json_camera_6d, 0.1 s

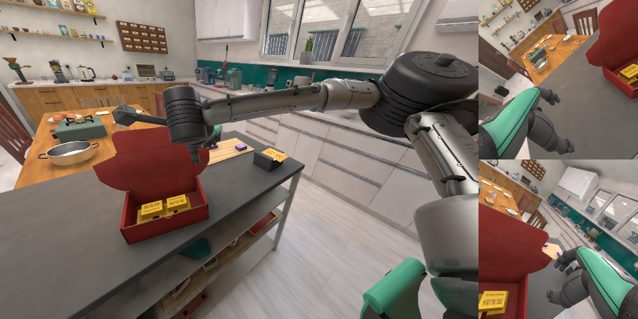R -108 -21 436, -12 62 78, 5 -78 62, 44, tips 15 17 124, 23 76 125, 6 76 125, -10 40 66, -22 40 59. L -476 118 237, 0 82 57, 46 51 -73, 83, tips 15 3 124, 24 -92 126, 6 -96 125, -10 -40 66, -22 -39 60. Base. Head -25 25. Camera 462, 6 -85 -53
{"right": {"position": [-0.108, -0.021, 0.436], "rotation": [-0.991, -0.113, -0.065, 0.048, -0.779, 0.625], "gripper": 0.044, "thumb": [0.015, 0.017, 0.124], "index": [0.023, 0.076, 0.125], "middle": [0.006, 0.076, 0.125], "ring": [-0.010, 0.040, 0.066], "little": [-0.022, 0.040, 0.059]}, "left": {"position": [-0.476, 0.118, 0.237], "rotation": [0.887, -0.264, 0.379, 0.462, 0.506, -0.728], "gripper": 0.083, "thumb": [0.015, 0.003, 0.124], "index": [0.024, -0.092, 0.126], "middle": [0.006, -0.096, 0.125], "ring": [-0.010, -0.040, 0.066], "little": [-0.022, -0.039, 0.060]}, "base": [0.000, 0.000, 0.000], "head": [-0.437, 0.437]}

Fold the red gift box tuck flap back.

{"right": {"position": [-0.128, -0.034, 0.429], "rotation": [-0.989, -0.069, -0.133, -0.024, -0.804, 0.595], "gripper": 0.037, "thumb": [0.015, 0.021, 0.124], "index": [0.023, 0.072, 0.125], "middle": [0.006, 0.072, 0.125], "ring": [-0.010, 0.040, 0.066], "little": [-0.022, 0.040, 0.059]}, "left": {"position": [-0.467, 0.096, 0.263], "rotation": [0.835, -0.419, 0.356, 0.540, 0.501, -0.677], "gripper": 0.062, "thumb": [0.015, -0.009, 0.124], "index": [0.024, -0.081, 0.126], "middle": [0.006, -0.084, 0.125], "ring": [-0.010, -0.040, 0.066], "little": [-0.021, -0.038, 0.060]}, "base": [0.000, 0.000, 0.000], "head": [-0.436, 0.437]}
